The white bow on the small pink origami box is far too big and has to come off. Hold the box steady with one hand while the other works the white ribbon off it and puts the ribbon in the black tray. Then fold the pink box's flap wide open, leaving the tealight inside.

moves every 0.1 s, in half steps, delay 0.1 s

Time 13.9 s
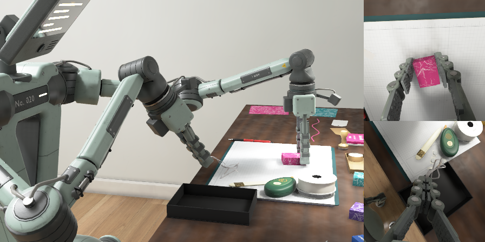C514 R506579499551581530551500414000e444575418 L575595557505600500490500400042e502562597

R471538443
R477538456
R482534468
R492520483
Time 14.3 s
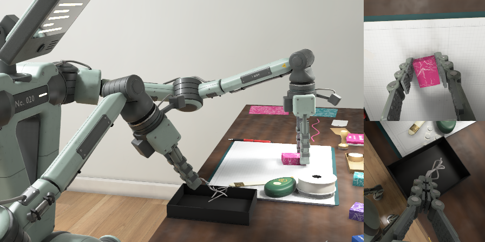C514 R500587488550582530551500414000e430578408 L575595557505600500490500400042e502562597

hold
hold
hold
hold
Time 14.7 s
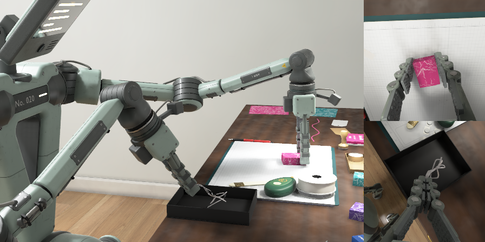C514 R500589486550582529551500414000e427579407 L575595557505600500490500400042e502562597

hold
R503516506
R507532509500498500500
R509538511
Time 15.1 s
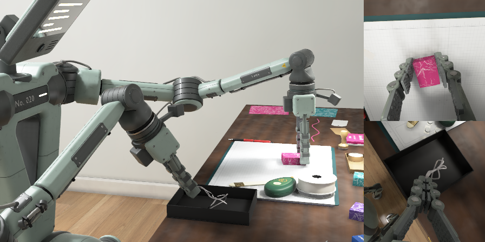C514 R500591487549582529551500414000e427580407 L575595557505600500490500400042e502562597

R507534509500498500532
R503518508
R500506502
hold
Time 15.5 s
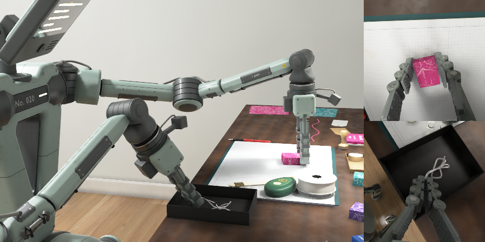C514 R502596489549582530552500415005e426583408 L575595557505600500490500400042e502562597

hold
hold
R500498500 L500500500500500500518
R500486502
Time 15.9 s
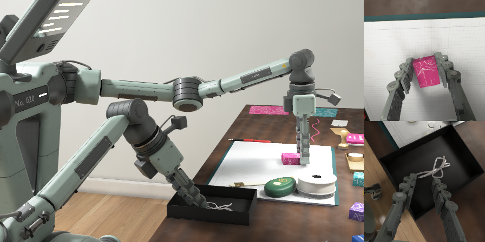C514 R501597489549582530552500415032e426583408 L575595558505600500490500400042e502562597

R498474502
R498468502
R498464502
R498468502
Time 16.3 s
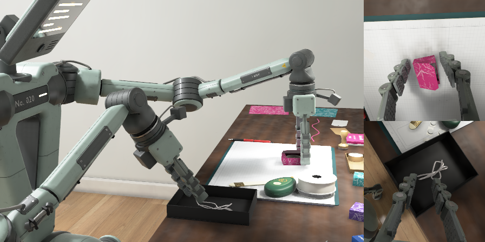C514 R501591489549582530552500415032e428581409 L575595558505600500490500400060e502562597

R500474502
R500486502 L496496496508500497500
R500494500 L491490495518498496500
L489484493525498493500e505474493
